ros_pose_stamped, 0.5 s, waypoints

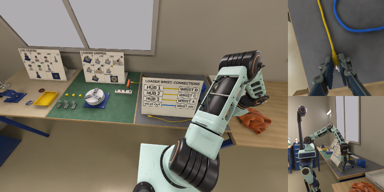R 365 -411 872, -2 12 -99, 100 7 -1, 14. Base. Camera -5 141 1560, 62 5 -79, 8 -100 0
pose: {position: {x: 0.3648, y: -0.4107, z: 0.8721}, orientation: {x: -0.680, y: -0.730, z: -0.040, w: 0.049}}
gripper: {position: 0.0139}
base: {forward: 0.0000, left: 0.0000, turn_left: 0.000}

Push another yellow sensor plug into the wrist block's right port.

pose: {position: {x: 0.3644, y: -0.4129, z: 0.9086}, orientation: {x: -0.680, y: -0.730, z: -0.040, w: 0.049}}
gripper: {position: 0.0000}
base: {forward: 0.0002, left: 0.0000, turn_left: 0.000}
